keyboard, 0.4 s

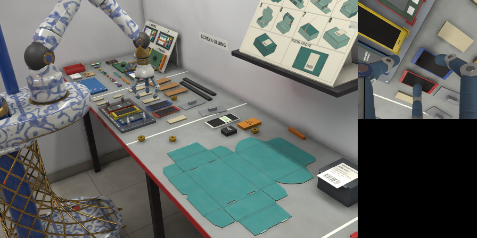R -202 726 1641, -2 100 -2, 86 2 51, 69, tips 0 -42 146, 37 21 147, -37 21 147. Base. Camera 808, -3 47 88, 100 7 0

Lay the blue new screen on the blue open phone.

> d19 f36 w9
